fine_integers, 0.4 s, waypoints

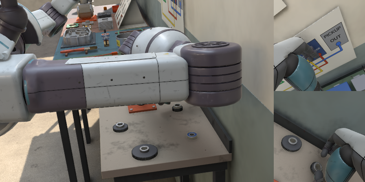R 615 163 26, 4 4 -100, 100 -4 4, 25, tips 24 27 133, 25 89 135, 8 54 93. L 625 533 335, 0 0 -100, -100 0 0, 119, tips 21 13 152, 30 -130 154, 6 -130 154. Camera 343 -939 563, 12 91 -39, 98 -16 -9
61492,16322,2563,-22668,-21716,-960,2482,2398,2665,13292,2493,8932,13492,834,5442,9288,62517,53272,33480,22213,-22215,2,11900,2135,1350,15194,2995,-12957,15361,579,-13008,15449

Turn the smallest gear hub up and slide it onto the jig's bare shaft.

61585,16131,-504,-22669,-21716,-957,2288,2396,2846,13293,2494,8847,13590,835,5441,9363,62521,53254,33479,22211,-22219,4,11900,2135,1350,15194,2995,-12957,15361,579,-13008,15449
